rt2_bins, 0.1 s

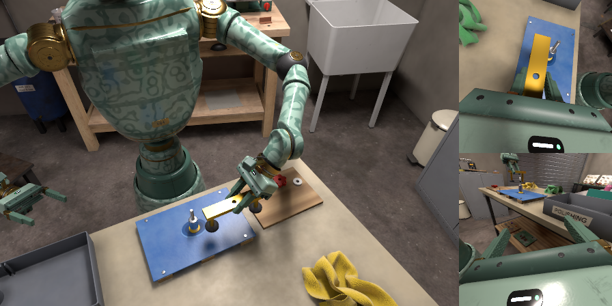R 268 -404 842, 71 70 -7, 69 -67 28, 110. L 556 82 933, 0 -68 -74, -100 -1 1, 34. Base. Camera 1001 -131 1586, -66 30 -69, 43 90 -2

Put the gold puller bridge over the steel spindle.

0 128 128 128 128 128 128 0 125 111 129 128 128 128 200 128 128 128
